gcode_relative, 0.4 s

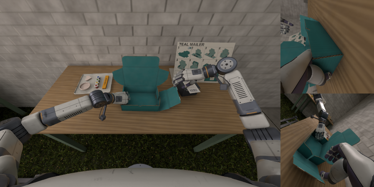R 541 -229 944, 21 29 -93, 2 95 30, 40, tips 15 19 124, 21 74 125, 4 74 125, -12 74 121, -28 77 110. L 545 117 802, 66 4 -75, 0 100 6, 4, tips 14 -37 123, 22 -56 124, 5 -56 124, -13 -56 121, -27 -60 109. Base. Head 0 50. Camera 126 1 1366, 64 0 -76, 0 -100 0

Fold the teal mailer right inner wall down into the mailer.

T1 G91 G1 X-13.0 Y-48.7 Z-47.8 A-3.8 B0.8 C-0.3 S40.3
T2 G91 G1 X0.0 Y0.0 Z0.0 A0.0 B0.0 C0.0 S0.0
